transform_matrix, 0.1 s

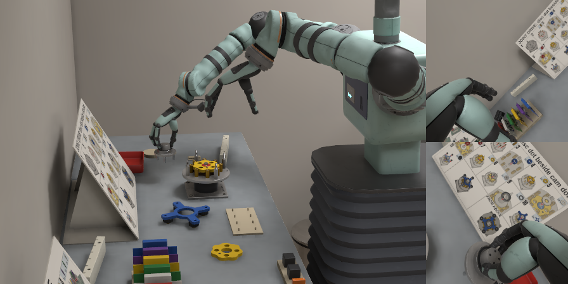R 558 -345 120, -1 1 -100, 95 30 0, 23, tips 13 22 104, 19 57 105, 3 58 105. L 437 239 404, 0 0 -100, -100 0 0, 81, tips 13 10 103, 18 -89 104, 3 -90 105. Base. Camera 643 1691 859, -11 -93 -34, -99 11 0
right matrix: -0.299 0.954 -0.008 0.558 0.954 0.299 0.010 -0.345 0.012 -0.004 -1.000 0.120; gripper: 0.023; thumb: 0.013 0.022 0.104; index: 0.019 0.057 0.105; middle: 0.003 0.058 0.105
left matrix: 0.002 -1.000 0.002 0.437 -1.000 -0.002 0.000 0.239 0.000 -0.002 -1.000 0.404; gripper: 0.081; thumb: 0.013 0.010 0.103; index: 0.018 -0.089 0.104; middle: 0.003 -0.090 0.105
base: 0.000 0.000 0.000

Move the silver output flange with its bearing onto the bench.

right matrix: -0.198 0.980 -0.001 0.572 0.980 0.198 0.001 -0.357 0.001 -0.001 -1.000 0.083; gripper: 0.008; thumb: 0.015 0.034 0.101; index: 0.018 0.048 0.103; middle: 0.003 0.054 0.104
left matrix: 0.001 -1.000 0.003 0.437 -1.000 -0.001 -0.001 0.239 0.001 -0.003 -1.000 0.404
